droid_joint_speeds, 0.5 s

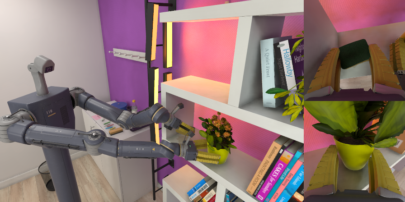R joints 81 -9 -75 14 -55 2 130, 1012 52 50, 91 40 -11, 39 -92 -8, 87. L joints 73 -6 -30 55 108 134 12, 848 167 88, 48 62 -62, 79 -62 0, 78. Camera 991 -749 625, -32 87 -37, 94 34 -3

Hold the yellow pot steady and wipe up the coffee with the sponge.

[0.00, 0.01, -0.02, 0.02, 0.01, 0.00, 0.02, 0.01, 0.05, -0.10, -0.20, 0.14, -0.24, 0.17, -0.01, 0.31]
